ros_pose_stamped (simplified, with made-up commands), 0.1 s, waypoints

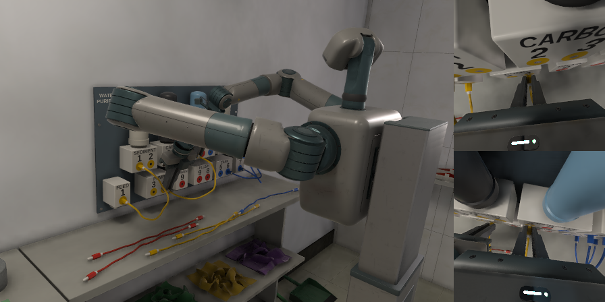R 642 0 224, 41 0 -91, 1 -100 0, 14. L 644 150 115, 42 -1 -91, -1 -100 0, 12. Camera -340 969 590, 63 -74 -25, -75 -66 6
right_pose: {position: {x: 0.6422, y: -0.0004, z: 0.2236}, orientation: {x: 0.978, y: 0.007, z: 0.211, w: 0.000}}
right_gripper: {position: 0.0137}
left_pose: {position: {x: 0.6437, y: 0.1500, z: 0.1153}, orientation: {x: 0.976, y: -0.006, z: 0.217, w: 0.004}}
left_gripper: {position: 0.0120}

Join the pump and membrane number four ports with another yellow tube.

right_pose: {position: {x: 0.6672, y: -0.0034, z: 0.2234}, orientation: {x: 0.970, y: 0.002, z: 0.242, w: 0.000}}
right_gripper: {position: 0.0000}
left_pose: {position: {x: 0.6700, y: 0.1505, z: 0.1160}, orientation: {x: 0.969, y: -0.005, z: 0.245, w: 0.003}}
left_gripper: {position: 0.0000}
